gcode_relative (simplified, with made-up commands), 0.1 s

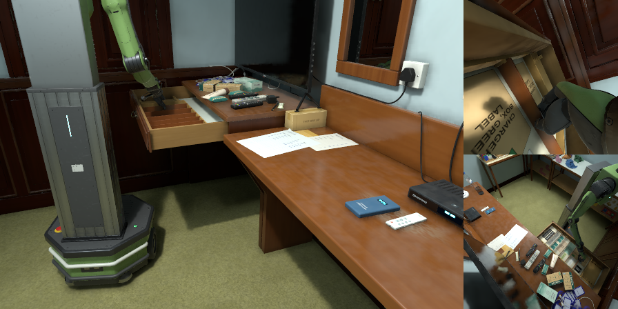R 464 -301 715, 28 -43 -86, 92 37 11, 0, tips 14 40 124, 23 54 125, 6 54 125, -10 43 56. Base. Camera -1478 -553 1226, 92 -7 -39, -8 -100 0

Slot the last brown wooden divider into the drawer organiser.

M100 (thumb) -0.9 -12.1 4.0
M100 (index) 1.1 7.1 2.1
M100 (middle) 0.8 6.0 3.0
